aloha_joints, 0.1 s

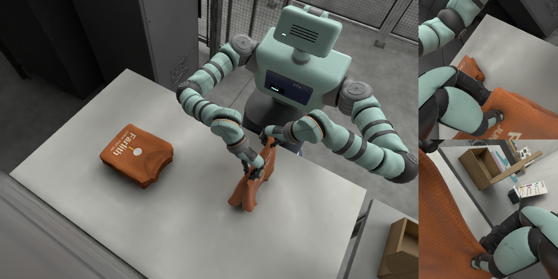R joints 97 32 -41 81 118 -93 1, 554 54 235, 18 9 -98, -1 100 9, 2, tips 12 25 105, 18 40 105, 4 40 106. L joints 98 62 -49 115 136 -86 13, 428 56 235, 7 1 -100, -1 100 1, 2, tips 15 -33 103, 19 -48 106, 8 -47 105. Torso joints 162. Base. Camera 947 128 1028, -46 -27 -85, -52 85 2
[1.715, 1.091, -0.863, 2.015, 2.377, -1.493, 0.225, 0.03, 0.015, -0.033, 0.103, 0.019, -0.048, 0.106, 0.008, -0.047, 0.105, 1.685, 0.562, -0.711, 1.417, 2.064, -1.622, 0.018, 0.02, 0.012, 0.025, 0.105, 0.018, 0.040, 0.105, 0.004, 0.040, 0.106, 0.162, 0.000, 0.000, 0.000]

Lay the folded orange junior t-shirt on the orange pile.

[1.763, 1.082, -0.866, 1.988, 2.411, -1.521, 0.242, 0.00, 0.018, -0.065, 0.083, 0.015, -0.022, 0.091, 0.004, -0.035, 0.099, 1.697, 0.576, -0.691, 1.428, 2.070, -1.621, 0.007, 0.00, 0.019, 0.066, 0.083, 0.013, 0.014, 0.088, 0.005, 0.024, 0.096, 0.162, 0.000, 0.000, -0.001]
